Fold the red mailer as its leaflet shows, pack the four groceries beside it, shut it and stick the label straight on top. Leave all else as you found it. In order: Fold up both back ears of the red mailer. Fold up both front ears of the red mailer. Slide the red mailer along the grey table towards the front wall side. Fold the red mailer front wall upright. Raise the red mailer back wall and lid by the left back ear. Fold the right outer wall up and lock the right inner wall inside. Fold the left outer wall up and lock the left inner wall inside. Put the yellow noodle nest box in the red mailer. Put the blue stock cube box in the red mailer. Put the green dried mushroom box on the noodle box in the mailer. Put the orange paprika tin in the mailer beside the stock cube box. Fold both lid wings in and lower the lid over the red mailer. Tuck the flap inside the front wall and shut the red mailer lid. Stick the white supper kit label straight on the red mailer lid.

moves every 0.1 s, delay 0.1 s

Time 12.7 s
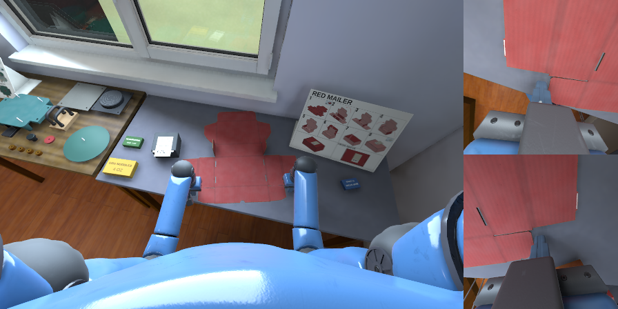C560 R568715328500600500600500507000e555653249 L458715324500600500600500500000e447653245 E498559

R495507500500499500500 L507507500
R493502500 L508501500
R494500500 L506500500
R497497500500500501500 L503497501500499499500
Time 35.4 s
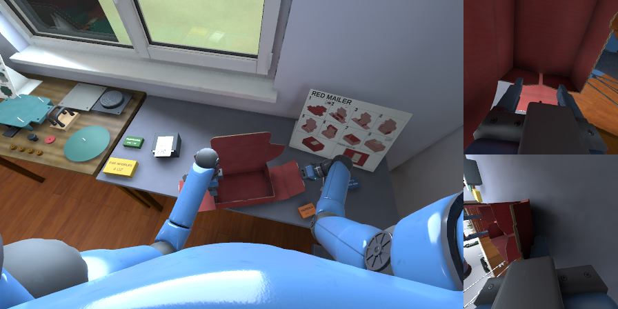C559 R567711338426567499566573518000e571647274 L481698327500600500512500401071e451652254 E498559

R498496502499500500540
R496494501500500499540
R492493501500500499540
R488492500500500500530
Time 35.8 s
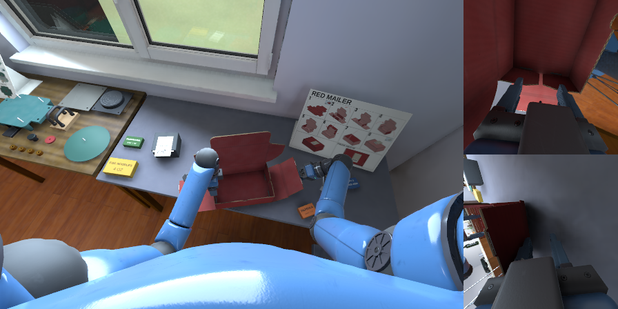C559 R565708338427568499567572518052e569648272 L481698327500600500512500401071e451652254 E498559

R482489499
R476487498
R472486498499500498500
R470485498500500496500
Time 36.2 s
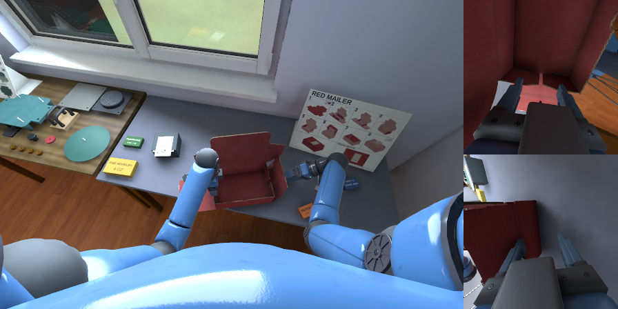C559 R558703337427568500567572518067e566650269 L481698327500600500512500401071e451652254 E498559

R474488498502500493500
R478493499503501491500
R479498499503502488500
R478502499504502486500
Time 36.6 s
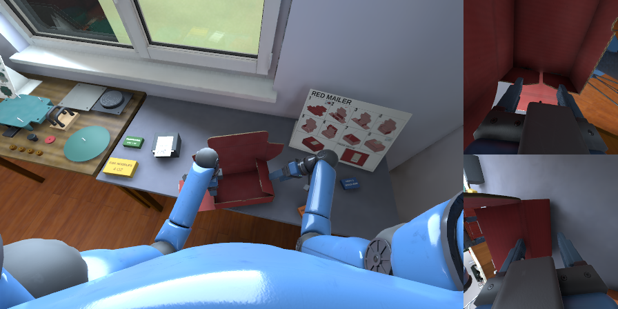C559 R547698336438579504578560519066e558652258 L480698328500600500513501401072e451652255 E498559

R477503499504502485500
R477503499504503485500
R480504499506504484500
R483506499507504485500
